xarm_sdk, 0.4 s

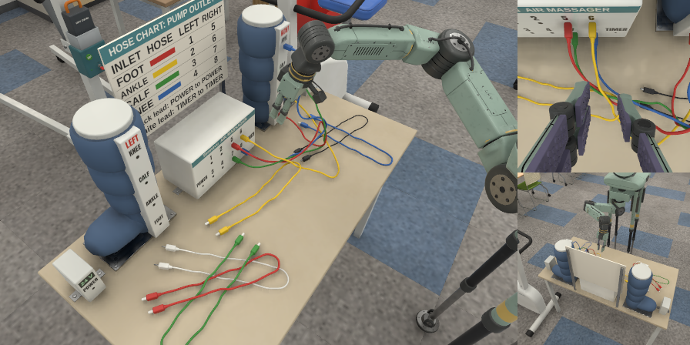R 815 73 256, 29 0 -96, -1 -100 -1, 27. Base. Camera 411 758 913, 37 -54 -76, -81 -59 2
arm.set_servo_cartesian([815.3, 73.1, 256.4, -179.6, -17.1, -0.5])
arm.set_gripper_position(193)
base.move(0.0, 0.0, 0.0)

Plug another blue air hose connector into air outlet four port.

arm.set_servo_cartesian([756.1, -32.6, 233.3, -179.7, -15.4, -0.5])
base.move(0.2, 0.0, 0.0)
